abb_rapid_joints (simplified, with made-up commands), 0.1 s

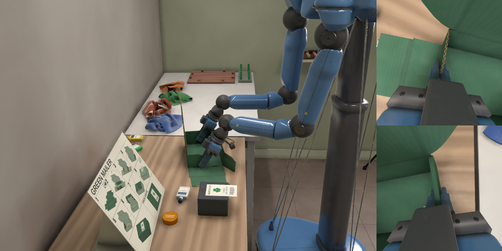R joints -3 -4 97 -2 -60 2, 533 -200 38, 55 0 -83, 2 -100 2, 13. L joints -28 6 85 -18 -65 37, 535 38 20, 51 4 -86, 7 -100 0, 6. Torso joints 740. Base. Camera 617 1572 871, -2 -92 -39, -100 4 -4
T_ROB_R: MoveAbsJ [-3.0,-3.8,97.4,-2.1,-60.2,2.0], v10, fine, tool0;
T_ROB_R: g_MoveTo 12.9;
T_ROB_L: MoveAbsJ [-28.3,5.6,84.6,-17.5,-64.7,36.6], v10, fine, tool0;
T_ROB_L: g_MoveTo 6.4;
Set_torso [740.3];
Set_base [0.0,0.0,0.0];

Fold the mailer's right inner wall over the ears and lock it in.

T_ROB_R: MoveAbsJ [-3.3,-3.0,94.9,-2.6,-59.2,3.0], v100, fine, tool0;
T_ROB_R: g_MoveTo 0.5;
T_ROB_L: MoveAbsJ [-28.0,6.3,82.3,-17.2,-63.8,36.6], v100, fine, tool0;
T_ROB_L: g_MoveTo 5.5;
